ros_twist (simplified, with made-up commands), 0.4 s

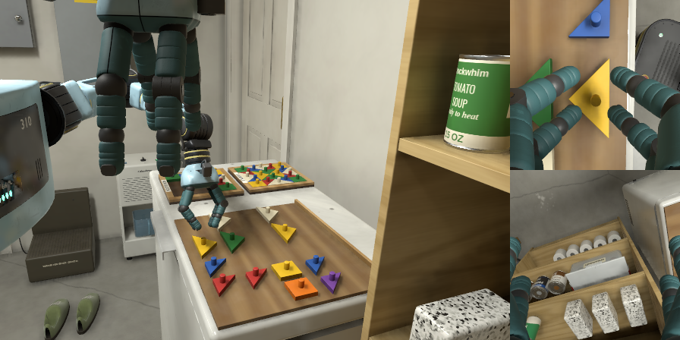R 406 -267 398, 0 0 -100, 0 100 0, 112, tips 19 -66 131, 19 66 131, -19 66 131, -19 -66 131. L 392 204 78, 13 -39 -91, -94 -33 0, 23, tips 19 19 131, 19 -19 131, -19 -19 131, -19 19 131. Base. Camera 473 -575 473, 4 95 -32, 100 -3 2

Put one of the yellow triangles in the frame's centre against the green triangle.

right_twist: {linear: {x: -0.001, y: 0.000, z: 0.000}, angular: {x: 0.00, y: 0.00, z: 0.00}}
right_gripper: {position: 0.112}
right_thumb: {thumb_x: 0.000, thumb_y: 0.000, thumb_z: 0.000}
right_index: {index_x: 0.000, index_y: 0.000, index_z: 0.000}
right_middle: {middle_x: 0.000, middle_y: 0.000, middle_z: 0.000}
right_ring: {ring_x: 0.000, ring_y: 0.000, ring_z: 0.000}
left_twist: {linear: {x: 0.000, y: 0.001, z: -0.001}, angular: {x: 0.00, y: 0.00, z: 0.00}}
left_gripper: {position: 0.022}
left_thumb: {thumb_x: 0.000, thumb_y: 0.000, thumb_z: 0.000}
left_index: {index_x: 0.000, index_y: 0.000, index_z: 0.000}
left_middle: {middle_x: 0.000, middle_y: 0.000, middle_z: 0.000}
left_ring: {ring_x: 0.000, ring_y: 0.000, ring_z: 0.000}
cmd_vel: {linear: {x: 0.000, y: 0.000}, angular: {z: 0.000}}
